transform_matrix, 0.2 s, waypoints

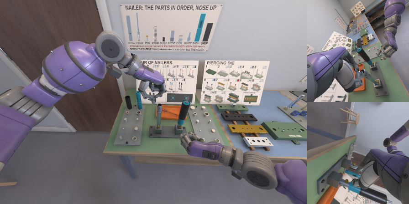R 434 -89 885, 86 37 -34, -39 92 0, 12, tips 15 28 124, 15 66 125, 6 43 74, -10 40 66. L 483 64 1036, 2 -5 -100, -39 92 -5, 0, tips 18 -34 107, 19 -55 108, 6 -44 66, -10 -41 59. Base. Head 10 42. Camera 176 14 1295, 73 13 -67, 17 -99 0
right matrix: -0.312 -0.395 0.864 0.434 -0.136 0.919 0.371 -0.089 -0.940 -0.001 -0.341 0.885; gripper: 0.012; thumb: 0.015 0.028 0.124; index: 0.015 0.066 0.125; middle: 0.006 0.043 0.074; ring: -0.010 0.040 0.066
left matrix: -0.919 -0.395 0.021 0.483 -0.395 0.917 -0.050 0.064 0.000 -0.054 -0.999 1.036; gripper: 0.000; thumb: 0.018 -0.034 0.107; index: 0.019 -0.055 0.108; middle: 0.006 -0.044 0.066; ring: -0.010 -0.041 0.059
base: 0.000 0.000 0.000
head: 0.173 0.733

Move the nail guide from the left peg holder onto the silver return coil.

right matrix: -0.313 -0.395 0.864 0.434 -0.135 0.918 0.372 -0.089 -0.940 -0.001 -0.341 0.885; middle: 0.007 0.043 0.074
left matrix: -0.919 -0.394 0.022 0.494 -0.395 0.917 -0.057 0.044 0.002 -0.061 -0.998 1.041; thumb: 0.018 -0.037 0.105; index: 0.020 -0.050 0.106; middle: 0.006 -0.044 0.065
